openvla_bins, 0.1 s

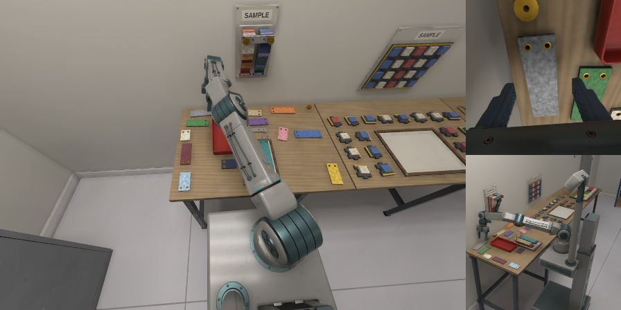R -134 -279 949, -21 57 80, 12 82 -55, 66. Base. Head -5 56. Camera 696, 0 -56 -83

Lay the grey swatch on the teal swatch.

128 133 134 128 128 128 153 128 128 128 128 128
